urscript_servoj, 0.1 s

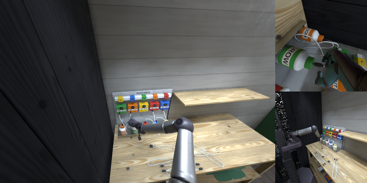R joints 29 77 48 86 -19 -25 -112, 750 89 176, 85 -24 -47, 27 96 0, 21, tips 16 22 106, 17 72 108, 6 43 74, -10 41 66, -22 39 60. Torso joints 835. Base. Camera 33 142 929, 87 -11 -47, -13 -99 0
servoj([0.5044, 1.3410, 0.8391, 1.5086, -0.3292, -0.4302, -1.9631])
rq_move(200)
set_thumb([0.016, 0.022, 0.106])
set_index([0.017, 0.072, 0.108])
set_middle([0.006, 0.043, 0.074])
set_ring([-0.010, 0.041, 0.066])
set_little([-0.022, 0.039, 0.060])
set_torso([0.835])
set_base([0.000, 0.000, 0.0000])

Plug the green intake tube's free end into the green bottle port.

servoj([0.5044, 1.3483, 0.8400, 1.4974, -0.3369, -0.4243, -1.9616])
set_middle([0.006, 0.044, 0.075])
set_little([-0.021, 0.039, 0.060])
set_base([0.000, 0.000, -0.0002])
